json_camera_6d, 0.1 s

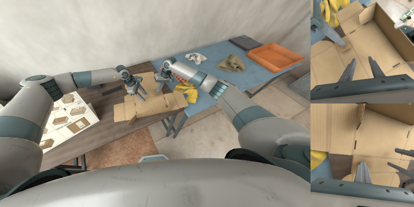R 24 -101 850, -26 58 77, -93 6 -36, 0. L -84 -52 794, 40 48 78, -14 87 -47, 50. Base. Head -6 57. Camera 678, 0 -55 -84
{"right": {"position": [0.024, -0.101, 0.850], "rotation": [0.251, 0.814, -0.524, -0.932, 0.056, -0.359], "gripper": 0.000}, "left": {"position": [-0.084, -0.052, 0.794], "rotation": [0.907, -0.077, -0.414, -0.138, 0.874, -0.466], "gripper": 0.050}, "base": [0.000, 0.000, 0.000], "head": [-0.098, 0.991]}

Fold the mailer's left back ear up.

{"right": {"position": [0.023, -0.095, 0.856], "rotation": [0.250, 0.813, -0.526, -0.932, 0.055, -0.358], "gripper": 0.000}, "left": {"position": [-0.130, -0.048, 0.796], "rotation": [0.828, 0.265, -0.494, -0.482, 0.787, -0.385], "gripper": 0.042}, "base": [0.000, 0.000, 0.000], "head": [-0.098, 0.991]}
